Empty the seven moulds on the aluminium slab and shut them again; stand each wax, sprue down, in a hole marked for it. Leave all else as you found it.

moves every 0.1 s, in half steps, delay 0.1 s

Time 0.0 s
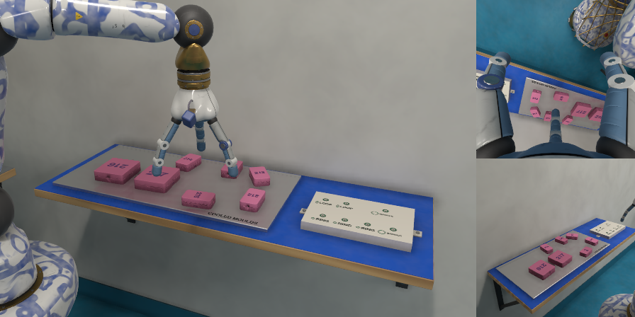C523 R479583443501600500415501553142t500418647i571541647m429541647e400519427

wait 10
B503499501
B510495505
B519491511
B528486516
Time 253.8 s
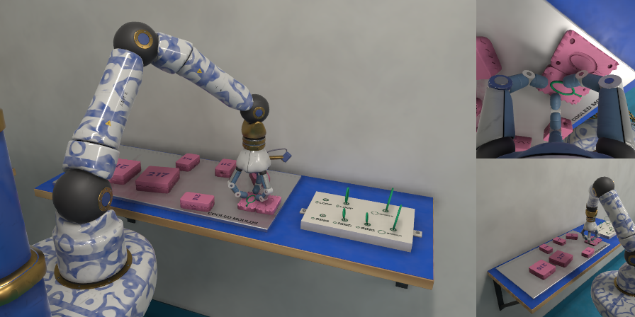C523 R511640512500600501462501407027t500478631i519510632m481511632e445535489

hold
R500498500
R500494500
R500492500
R500488500498500501500
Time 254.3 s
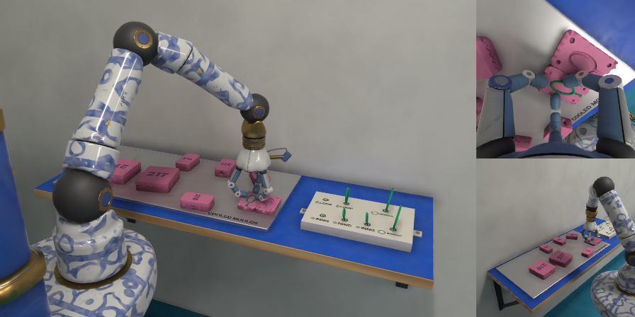C523 R511639512500600501462501407027t500478631i519510632m481511632e445535489

R500482500
R500474500
R500470500
R500480500
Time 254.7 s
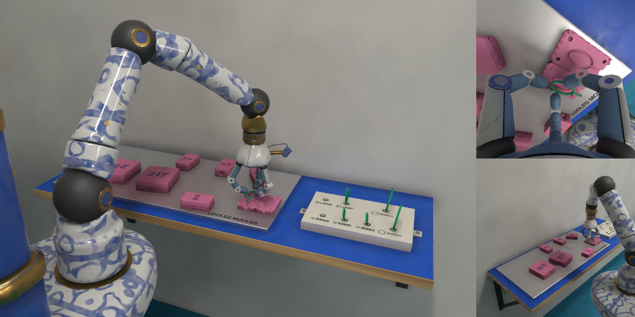C523 R511635512500600500462500407027t500478631i519510632m481511632e444534488

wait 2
R500500500
hold
R500498500500498500500
R510482498499484496500
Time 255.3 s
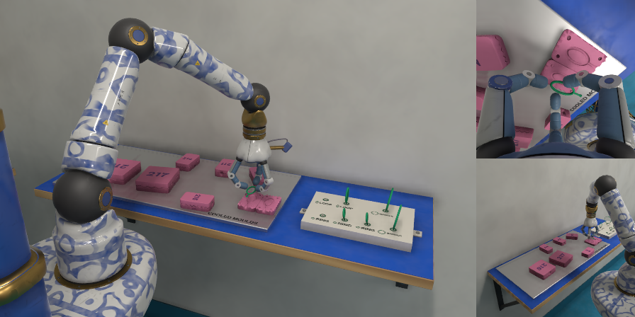C523 R511633512500600500462500407027t500478631i519510632m481511632e443533487

R522464496494468491500
R528464495489448489500
R529474497486430486500
R529482497482422486500
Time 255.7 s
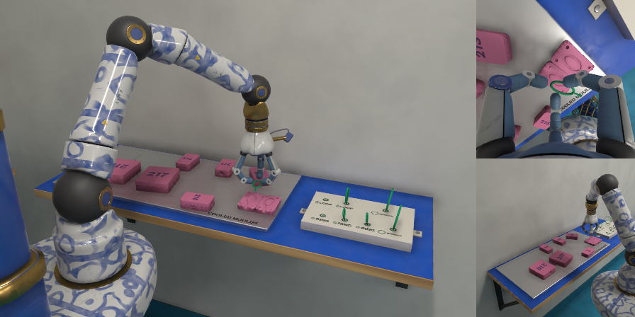C523 R515627511506600496485497401027t500478631i519510632m481511632e443532486

R526486494478422487500
R525490497476424488500
R525490497474424489500
R524492495468424491500
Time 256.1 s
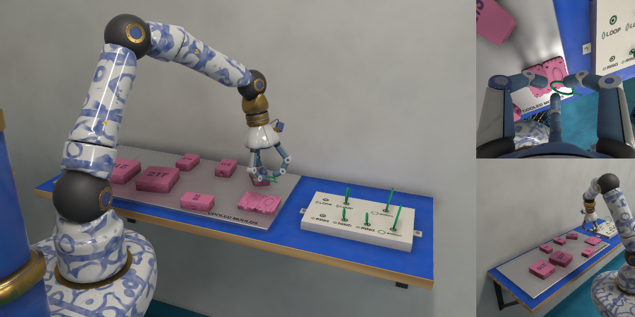C523 R521624510520597488541481411027t500478631i519510632m481511632e442531484

R524492495465424492500
R525494497464428495500
R525494497462428496500
R525496497458430497500
